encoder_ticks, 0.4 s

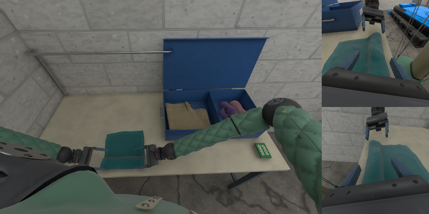R joints 72 8 -134 105 72 14 147, 358 261 73, -35 85 -38, 84 47 27, 88. L joints 19 89 -93 114 22 38 168, 287 433 74, 35 -85 -39, -93 -25 -28, 88. Torso joints 925. Base. Head 20 49. Camera 133 34 861, 61 22 -76, 34 -94 0
2868,2133,528,3245,2863,2202,3726,88,2259,3062,991,3346,2299,2482,3956,88,925,0,0,2048,2277,2603

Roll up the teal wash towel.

2872,2118,512,3235,2885,2217,3771,88,2431,3047,812,3337,2315,2481,4006,88,924,0,0,2048,2276,2603
